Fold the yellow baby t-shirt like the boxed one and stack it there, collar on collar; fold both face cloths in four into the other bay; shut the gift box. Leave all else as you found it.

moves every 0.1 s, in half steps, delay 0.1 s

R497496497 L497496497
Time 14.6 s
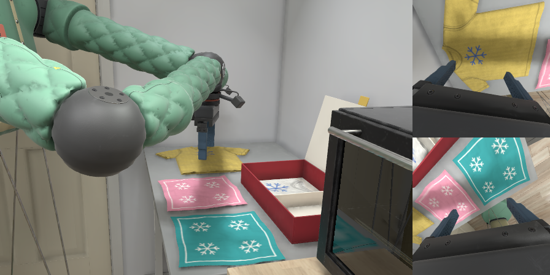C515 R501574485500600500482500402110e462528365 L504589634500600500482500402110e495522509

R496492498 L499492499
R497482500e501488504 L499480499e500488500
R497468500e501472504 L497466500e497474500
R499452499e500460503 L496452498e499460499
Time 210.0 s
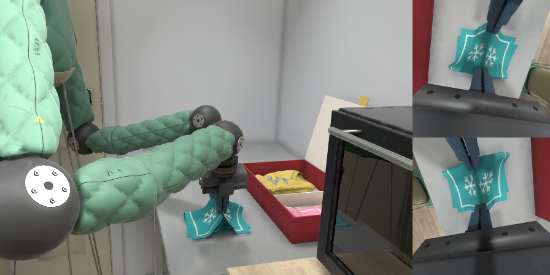C515 R511610468500596526597494522002e447547346 L507610490511596473402506479003e393587563

R498518499498500504500 L497520501
R497522501 L497522503499500502500
R497524501499500502500 L498524504500500504500
R498524499499500502500 L498524504
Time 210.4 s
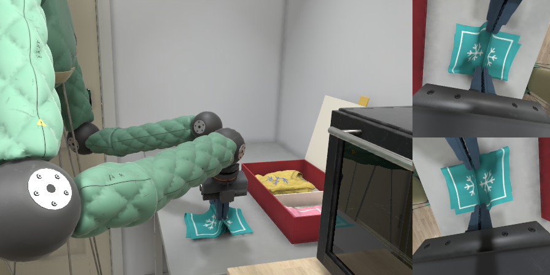C515 R511615468498597526598496522002e446548348 L507615489510596472402504479003e393587563

R498522499498500504500 L497522501499500502500
R498520499 L497522501499500502500
R498520499 L497520503499500502500e505502489
R498516499499500502500 L498516504499500502500
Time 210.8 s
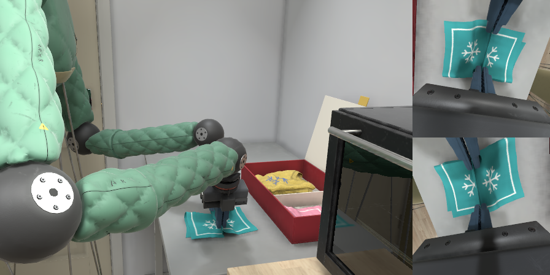C515 R511620468496597526598498522002e446550349 L508620489508596472402502479003e392587562

R498514499 L497516501501500503500
R498510499 L497512501501500503500
R498506499497500501500 L497508503
hold
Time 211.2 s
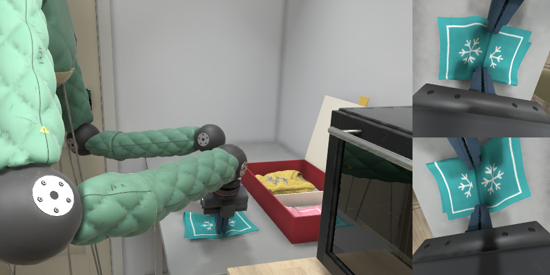C515 R511624468495597525598500522002e446551350 L508624489506596472402500479003e392587562

R499498502
hold
hold
R498492499501502498540
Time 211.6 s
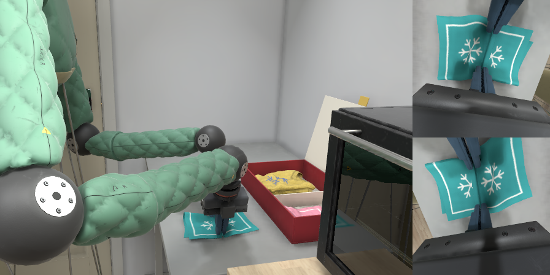C515 R511624468494597525598500522002e446551350 L508624490506596472402500479003e392587562

R498488499501502498540
R498486499500500500540e499502502
R499484502500500500529
R497486503503500499500
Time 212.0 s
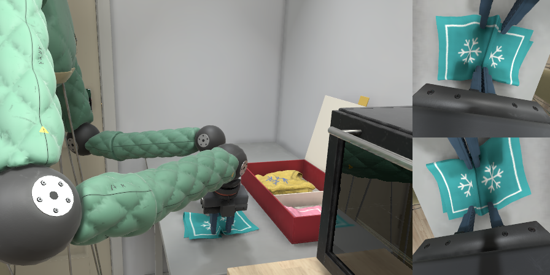C515 R511622467495597525598500521042e446551350 L508624490506596472402500479003e392587562

R496488505504500500500
R495492507506500502500
R494492508506500502500
R494492510506500500500
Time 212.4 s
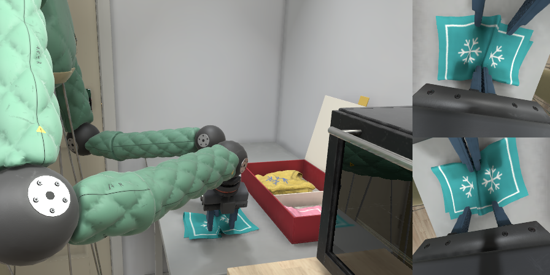C515 R511621468494596529598500521048e445550349 L507624490506596472402500479003e392587562

R494492510
R494494508504500502500
R497496507
hold
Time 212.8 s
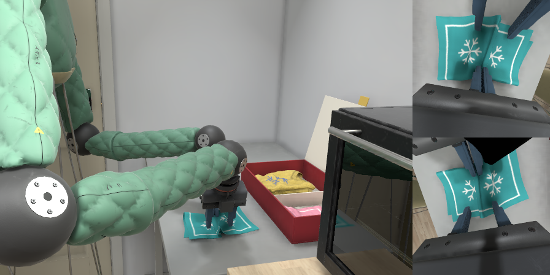C515 R510620470493595532598500521048e445551349 L507624490506596472402500479003e392587562

hold
hold
R497496501 L497492501500500500540
L497486501500500500540
R497498503 L497482501498500499540
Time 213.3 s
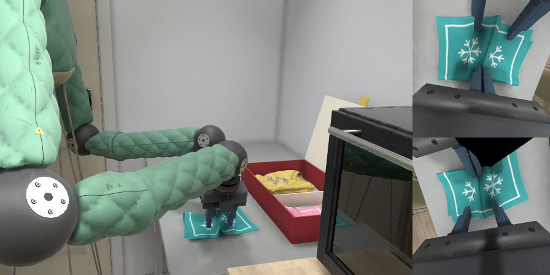C515 R510620470493595532598500521048e445551349 L507623490506596472402500479007e392587562

L498482499498498499530
R497498503 L498488499
R497498503 L496492498498500499500
L494494498
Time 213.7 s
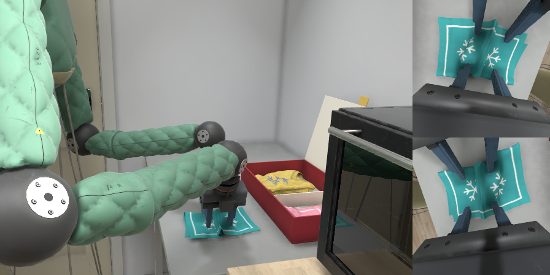C515 R510620471493595532598500521048e445551350 L507620489507595471402500478048e392587562

R498500504 L495496496497500501500
R498504504 L495502496
R497508503 L496508498498500499500
R497512503 L496512498
